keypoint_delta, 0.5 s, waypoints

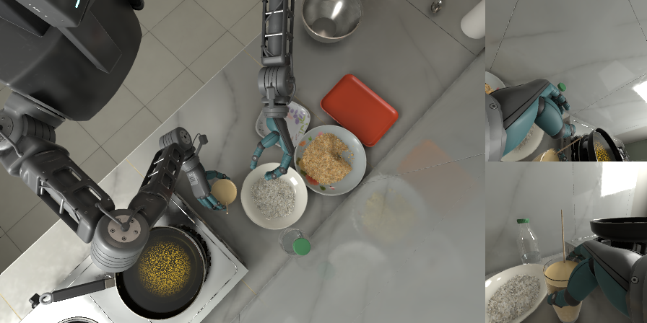R -64 961 67, 65 73 -21, -3 -26 -97, 75, tips 25 5 124, 21 101 124, 2 88 127, -15 79 123. L 46 748 109, -60 28 -75, -80 -21 56, 31, tips 15 -24 124, 21 -70 125, 4 -70 125, -12 -72 122. Base. Camera 1062, 0 99 17, 100 0 0

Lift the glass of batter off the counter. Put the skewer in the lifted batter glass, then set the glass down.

R500500499499496487500503515t496544490i501495501m502483497r503482496 L502496503505507498498505503t500500500i500500500m500500500r500501500 B500500500
